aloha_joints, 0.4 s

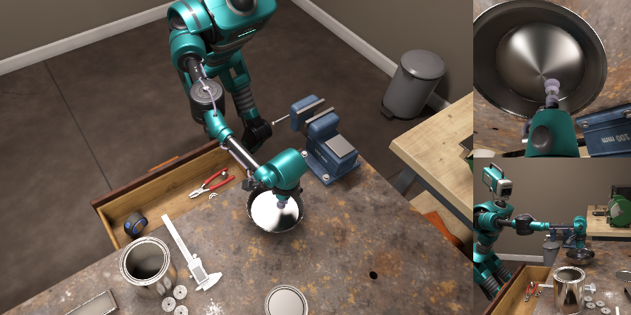R joints 119 23 -90 28 -90 90 112, 631 -230 20, 1 1 -100, -95 31 0, 0. Torso joints 361. Camera 961 -589 896, -49 32 -81, 55 84 0
[2.082, 0.405, -1.566, 0.482, -1.566, 1.568, 1.959, 0.00, 0.361]

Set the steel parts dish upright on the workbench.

[2.073, 0.384, -1.570, 0.444, -1.567, 1.561, 1.944, 0.00, 0.361]
